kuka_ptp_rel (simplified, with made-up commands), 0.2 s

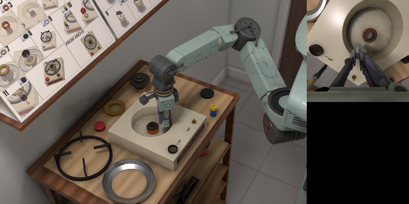R joints 52 111 -75 117 -65 93 28, 618 81 99, 1 0 -100, 66 -75 0, 8. Torso joints 595. Base. Camera 118 968 1172, 38 -62 -69, -88 -47 -7

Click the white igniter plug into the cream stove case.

PTP_REL {A1 0.04, A2 -0.29, A3 -0.49, A4 0.13, A5 -0.44, A6 -0.28, A7 -0.11}
GRIP(0.0)
